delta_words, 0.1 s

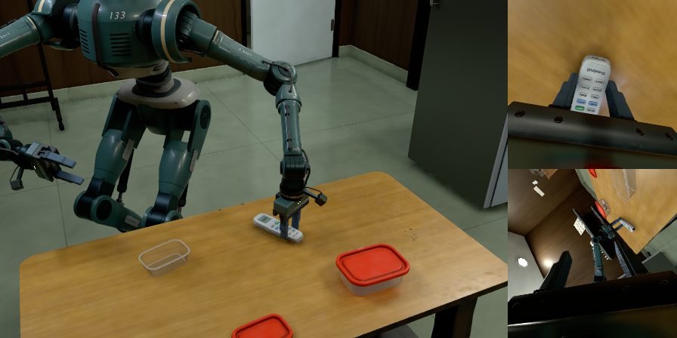R -488 658 1149, 93 18 -31, -3 90 43, 68. L 89 860 1153, -3 100 3, -62 1 -78, 44. Base. Camera 1385, -1 50 87, 100 2 0

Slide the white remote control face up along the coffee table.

R right 2 near 2 tipaway 0 L right 4 down 20 away 3 tipaway 0 close 11 B500500500
